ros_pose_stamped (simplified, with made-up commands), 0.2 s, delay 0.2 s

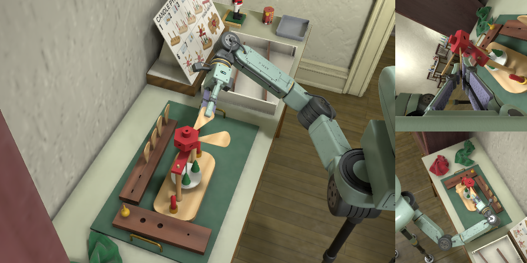R 612 -246 1026, 16 94 -29, 38 -33 -86, 2. Base. Camera 589 618 1910, 4 -66 -75, -100 -9 3
pose: {position: {x: 0.6116, y: -0.2458, z: 1.0264}, orientation: {x: -0.794, y: -0.111, z: -0.183, w: 0.568}}
gripper: {position: 0.0022}
base: {forward: 0.0000, left: 0.0000, turn_left: 0.000}

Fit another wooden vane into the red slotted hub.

pose: {position: {x: 0.6124, y: -0.2412, z: 1.0200}, orientation: {x: -0.806, y: -0.106, z: -0.176, w: 0.555}}
gripper: {position: 0.0000}
base: {forward: -0.0002, left: 0.0000, turn_left: 0.000}
